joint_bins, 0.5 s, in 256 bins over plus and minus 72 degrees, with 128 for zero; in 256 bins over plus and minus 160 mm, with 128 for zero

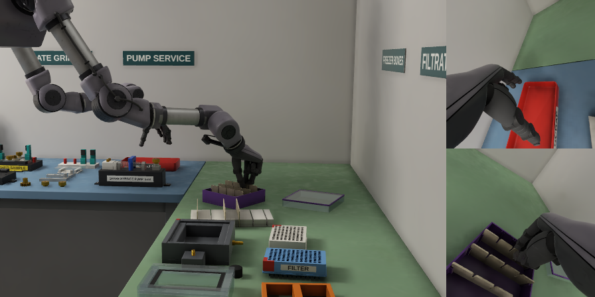R joints 21 17 64 36 -49 -30, 586 -383 903, 6 3 -100, 96 26 7, 0, tips 15 39 124, 21 52 125, 5 52 124, -12 42 56, -28 40 51. L joints 17 -8 79 -9 -60 2, 586 209 957, 0 0 -100, -100 0 0, 96, tips 15 12 123, 26 -105 124, 5 -106 125, -16 -106 122, -40 -102 103. Torso joints 639. Base. Camera -434 -1781 1290, 55 82 -16, 83 -56 0

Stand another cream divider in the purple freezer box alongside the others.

129 128 125 130 130 126 0 128 128 128 128 128 128 128 128 128 128 128 128 128 128 128 128 128 128 128 128 128 255 128 128 128 128 128 128 128 128 128 128 128 128 128 128 128 128 128 128 128
